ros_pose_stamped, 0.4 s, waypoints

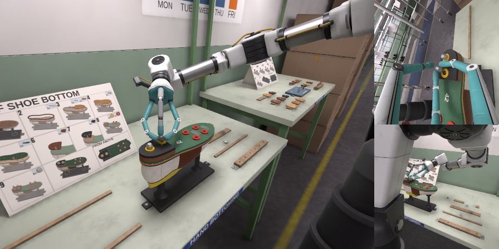R 496 129 222, -50 76 -42, 23 -35 -91, 14, tips 0 -13 198, 13 6 198, -12 5 198. Base. Camera 242 495 482, 39 -80 -45, -89 -46 5
pose: {position: {x: 0.4965, y: 0.1292, z: 0.2218}, orientation: {x: -0.807, y: -0.243, z: 0.157, w: 0.516}}
gripper: {position: 0.0142}
thumb: {thumb_x: 0.0000, thumb_y: -0.0129, thumb_z: 0.1975}
index: {index_x: 0.0129, index_y: 0.0057, index_z: 0.1983}
middle: {middle_x: -0.0125, middle_y: 0.0051, middle_z: 0.1981}
base: {forward: 0.0000, left: 0.0000, turn_left: 0.000}

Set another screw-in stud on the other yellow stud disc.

pose: {position: {x: 0.4968, y: 0.1287, z: 0.2201}, orientation: {x: -0.808, y: -0.242, z: 0.154, w: 0.514}}
gripper: {position: 0.0003}
thumb: {thumb_x: 0.0000, thumb_y: -0.0137, thumb_z: 0.1981}
index: {index_x: 0.0084, index_y: 0.0051, index_z: 0.1968}
middle: {middle_x: -0.0080, middle_y: 0.0047, middle_z: 0.1969}
